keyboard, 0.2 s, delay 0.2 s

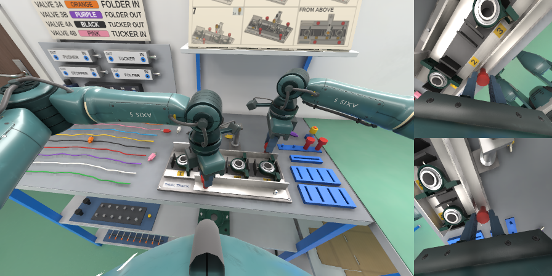R 210 344 355, 0 100 0, 21 0 98, 26. L -3 346 231, 0 100 0, 37 0 -93, 26. Base. Head 0 41. Camera 411, 0 66 75, 100 0 0

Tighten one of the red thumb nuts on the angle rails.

R> x26 L> x26
